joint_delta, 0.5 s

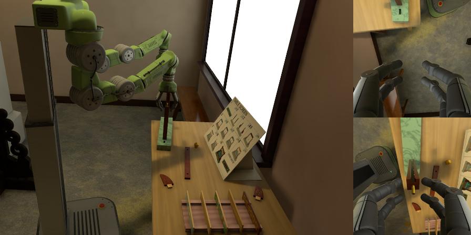R joints -27 -3 80 37 104 161 153, 484 -10 233, -2 -10 -99, 94 -33 1, 36, tips 18 -26 146, 18 26 147, -18 25 146, -18 -25 146. L joints 24 29 59 23 123 144 78, 583 423 268, 0 0 -100, -93 36 0, 37, tips 18 27 146, 18 -27 147, -18 -27 147, -18 27 147. Torso joints 730. Base. Camera 37 -1317 842, 33 84 -43, 94 -32 8

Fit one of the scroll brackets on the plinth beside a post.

R499518601392458544457502t500500500i500501500m500501500r500499500 L500500499500500500500501t500500500i500500500m500500500r500500500 B500500500
